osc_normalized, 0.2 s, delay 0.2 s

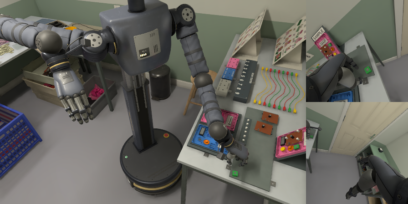R 331 -370 1265, 0 0 -100, 100 0 0, 96, tips 15 -12 123, 21 106 124, 4 106 125, -13 107 122, -28 104 102. L 623 126 859, -1 0 -100, -71 -70 1, 15, tips 15 -26 124, 15 -68 126, 7 -43 74, -10 -40 66, -21 -39 59. Base. Camera 900 -399 1740, -65 33 -68, 51 86 -7

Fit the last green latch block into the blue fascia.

[0.000, 0.000, 0.000, 0.000, 0.000, 0.000, -1.00, 0.000, 0.000, 0.000, 0.000, 0.000, 0.000, 0.000, 0.000, 0.000, 0.000, 0.000, 0.000, 0.000, 0.000, 0.000, 0.007, 0.002, -0.021, 0.000, 0.000, 0.000, 0.70, 0.000, 0.000, 0.000, 0.000, 0.000, 0.000, 0.000, 0.000, 0.000, 0.000, 0.000, 0.000, 0.000, 0.000, 0.000, 0.000, 0.000, 0.000]
